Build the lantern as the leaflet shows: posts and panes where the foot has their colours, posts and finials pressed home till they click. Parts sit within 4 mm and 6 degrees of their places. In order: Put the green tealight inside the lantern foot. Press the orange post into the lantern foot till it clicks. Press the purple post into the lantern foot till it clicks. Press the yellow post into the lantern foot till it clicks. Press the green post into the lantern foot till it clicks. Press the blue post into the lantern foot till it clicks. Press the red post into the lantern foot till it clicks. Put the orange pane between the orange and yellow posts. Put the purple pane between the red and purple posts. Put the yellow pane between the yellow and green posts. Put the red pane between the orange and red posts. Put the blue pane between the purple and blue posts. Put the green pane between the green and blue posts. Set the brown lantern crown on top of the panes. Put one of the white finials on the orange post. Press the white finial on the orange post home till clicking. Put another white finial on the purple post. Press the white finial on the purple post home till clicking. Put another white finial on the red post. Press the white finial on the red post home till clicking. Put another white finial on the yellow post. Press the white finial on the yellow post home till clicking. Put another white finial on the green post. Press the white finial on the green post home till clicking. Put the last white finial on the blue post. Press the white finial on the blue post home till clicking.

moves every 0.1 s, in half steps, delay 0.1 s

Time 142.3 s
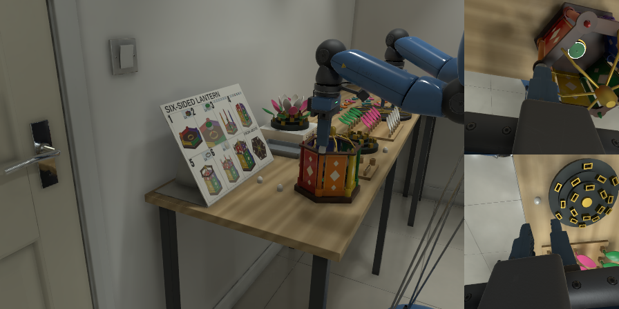C521 R642578590500600500410500543024e679540523 L562582490499600500550500586000e618540436

L500532498
hold
hold
hold
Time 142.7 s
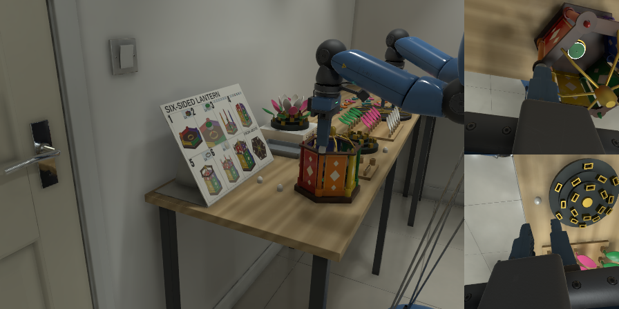C521 R642579590500600499410500543024e679540523 L562582491499600501550500586000e618540436

L502516498
L500498498
L495478503500504500500
L486460511503506504531
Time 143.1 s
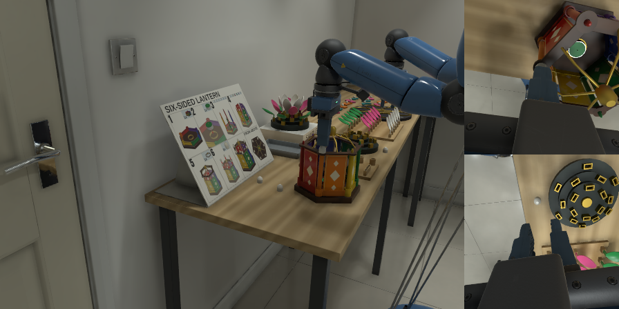C521 R641579591500600499410500543024e679541523 L561580491499600500551500586000e618540437

L471466526506510507500
L451486541506514511500
L433508554509518513500
L423524563511522514500
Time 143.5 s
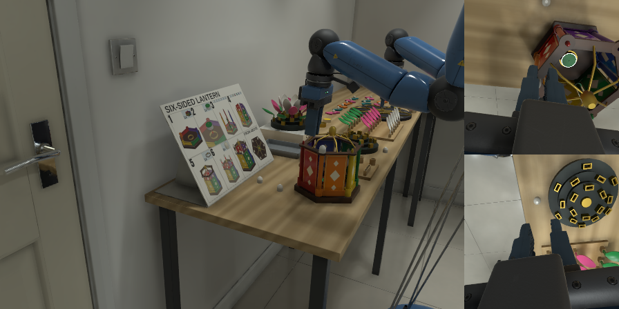C521 R642578591500600499410500543024e679541523 L551577499492600505560500580026e611539443

L421536563511522514500
L422544561513522514500
L428550557513522514500
L433558554513522514500
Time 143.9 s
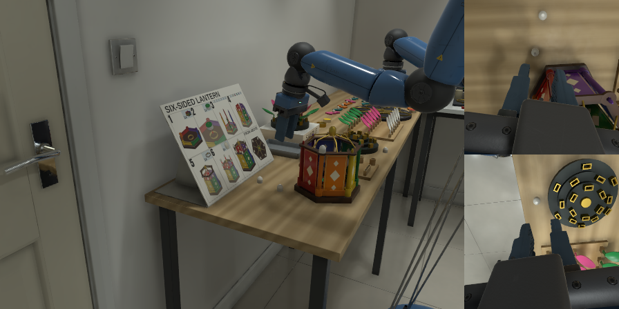C521 R641579591500600499410500543024e679541523 L536585511486598514571500570031e605537448

L442568548515522511500
L451576541515522511500
L463584530515520511500
L477584519514518509500
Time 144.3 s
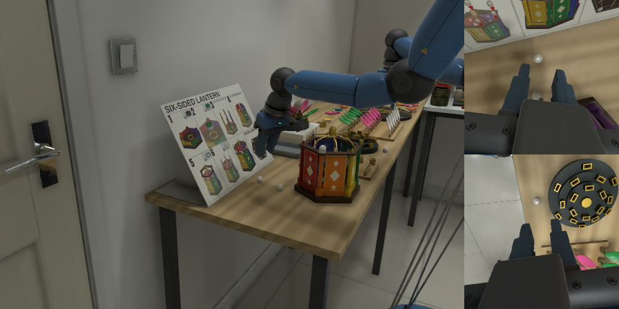C521 R642579591500600499410500543024e679541523 L523603522481594528583500556031e595533455

L487566509512514508500
L496544503507510505500
L502522500
L502508498502500502500
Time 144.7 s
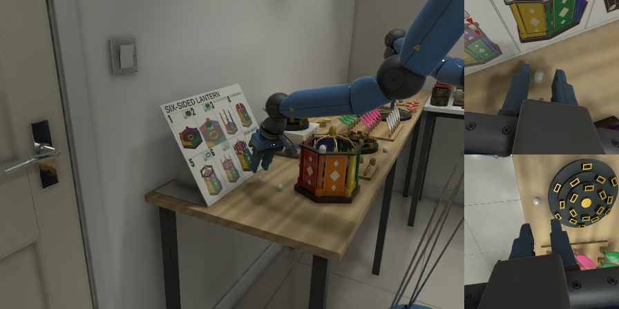C521 R641579591500600499410500543024e679541523 L522613523480592535587500550031e593531456

hold
L500500500
L500502500
L502514500
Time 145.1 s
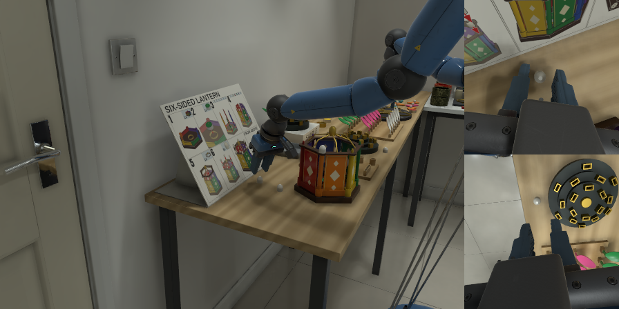C521 R642579591500600499410500543024e679541523 L522614523479591535587500550031e593532456

L504528499
L504534499
L502530498
L502516498
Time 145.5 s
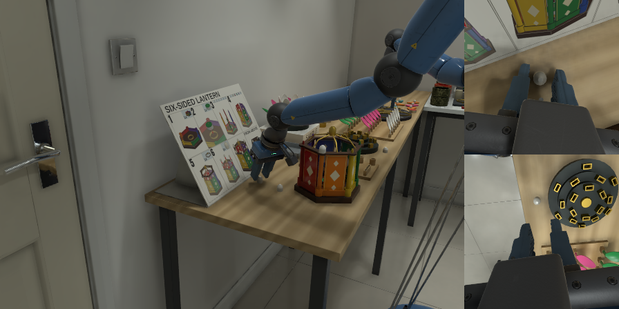C521 R642579591500600499410500543024e679541523 L522620523479591535587500550031e590530458

L502506498
L500500500
L500500500500502500469
hold
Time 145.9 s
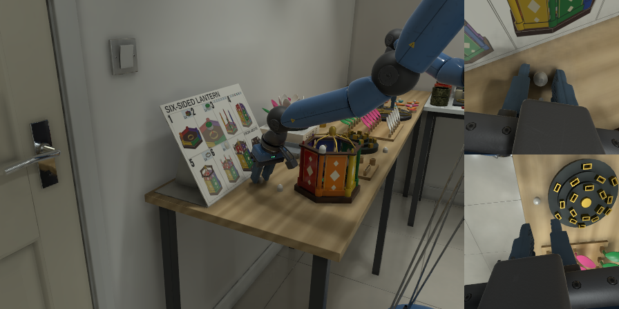C521 R642579591500600499410500543024e679541523 L522621522479591535587500550031e590530458

hold
hold
L500498500
hold
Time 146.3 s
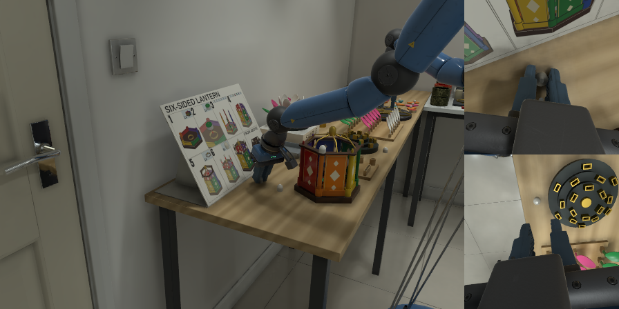C521 R641579591500600499410500543024e679541523 L522621522480591536587500549017e590530458

hold
hold
L500486500
L502470500
L508446500
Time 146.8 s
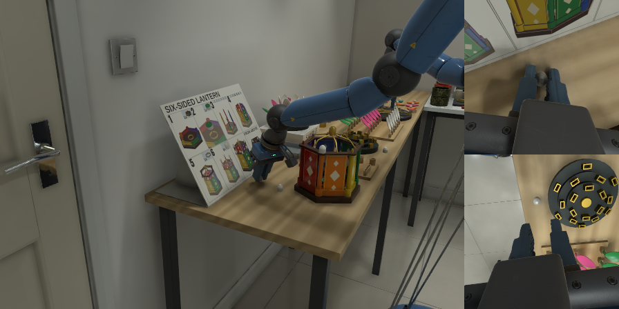C521 R641579591500600499410500543024e679541523 L522618522480591536587500549017e592531456

L515424503
L529414504
L546416503
L558422505
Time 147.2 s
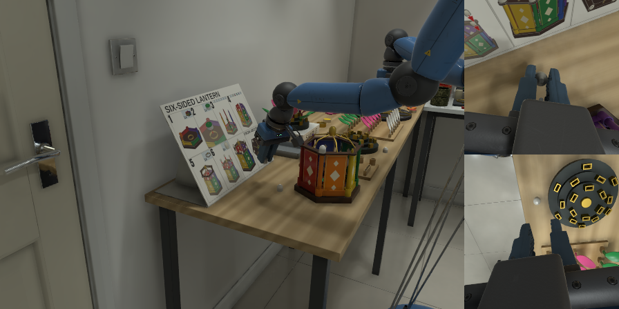C521 R641579591500600499410500543024e679541523 L527603523479591535587500549017e598534452

L567428507
L573436508
L577442509
L580446510
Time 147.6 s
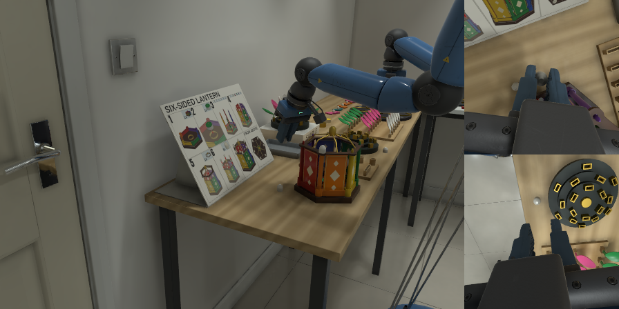C521 R642579591500600499410500543024e679541523 L544586524479591535587501549017e611539445

L580450510
L571464506
L558480505
L536498505
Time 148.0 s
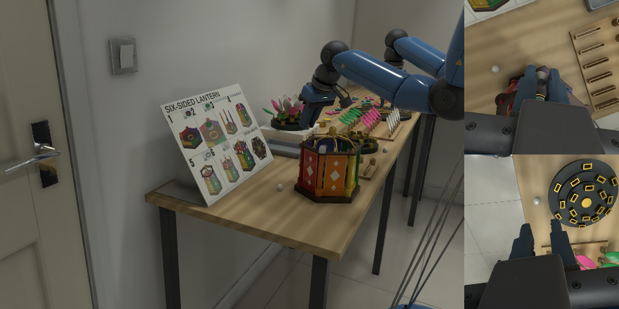C521 R642579591500600499410500543024e679541523 L558578526479591535587500549017e616540442

L517512503
hold
hold
L500500500
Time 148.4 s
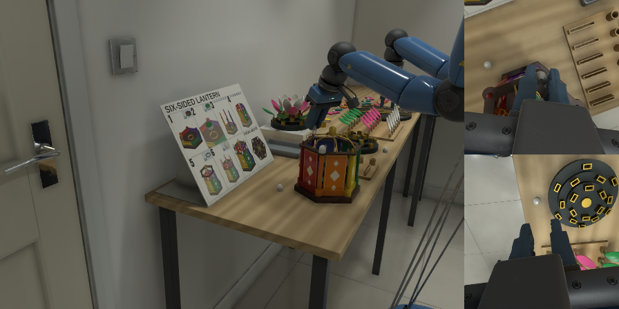C521 R641579591500600499410500543024e679541523 L561579526480591536587500549017e618540440

hold
hold
L502508498500498500500
L503516495
L504518497
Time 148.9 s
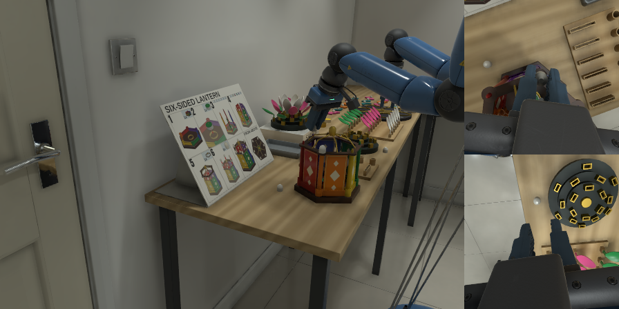C521 R642579591500600499410500543024e679541523 L562581526480591535587500550017e618540440

L502518498
L500516500
L500514500
L500508500
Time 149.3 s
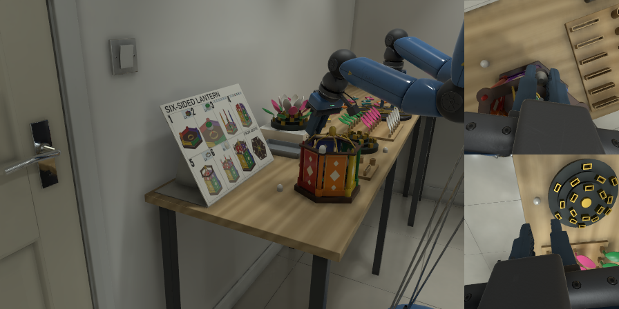C521 R642579591500600499410500543024e679541523 L562584526480591535587500550017e618540439

hold
hold
L500504498500500500510
hold
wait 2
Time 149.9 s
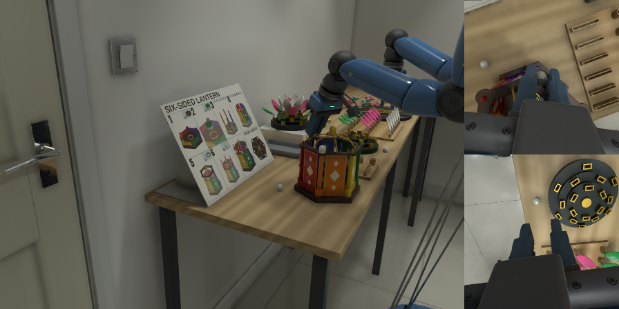C521 R642579591500600499410500543024e679541523 L562585526479591536587500550017e619540439

hold
hold
L500496500
L500480500
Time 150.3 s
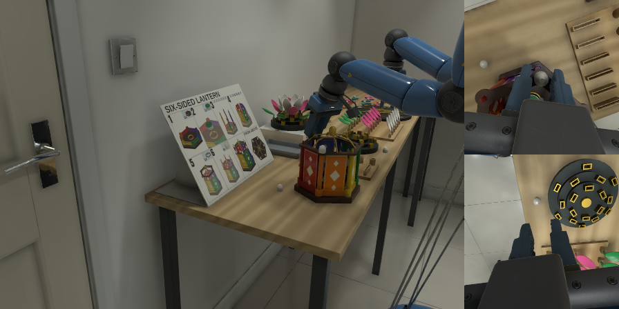C521 R641579591500600499410500543024e679541523 L562585526479591536587500550027e619540439

L502466500498500498500
L504476497491500494500
L503492495482500489500
L502500498477500486500
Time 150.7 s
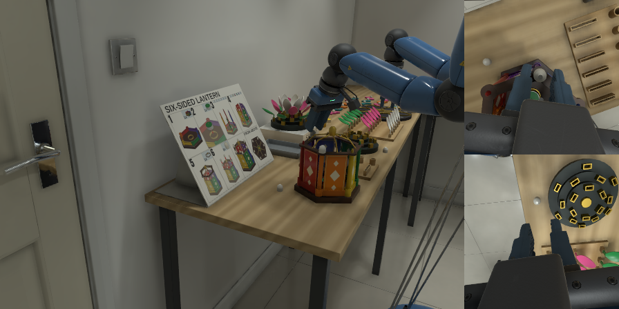C521 R642579591500600499410500543024e679541523 L562580525481593533587500550027e617540441

L500500500474500485500
L500500500474500485500
L500498500475500487500
L500498500477500486500
